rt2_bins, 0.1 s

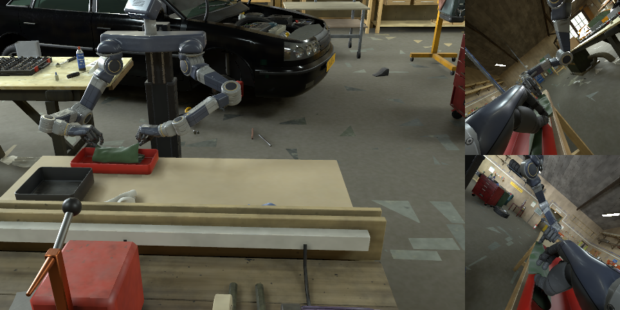R 439 -202 891, -6 54 -84, -9 83 54, 16, tips 16 33 123, 24 64 126, 6 64 125, -10 41 63, -21 39 58. L 423 -5 892, -8 -57 -82, 12 81 -57, 0, tips 13 -42 124, 17 -50 125, 6 -45 63, -10 -43 56, -22 -42 51. Base. Camera 2356 537 1744, -90 -5 -43, -5 100 -1

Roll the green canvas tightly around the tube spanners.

0 128 128 128 128 128 128 197 128 128 128 128 127 128 128 128 128 128 128 128 128 127 128 128 128 128 128 128 128 253 128 128 128 128 128 128 128 128 128 128 128 128 128 128 128 128 128 128
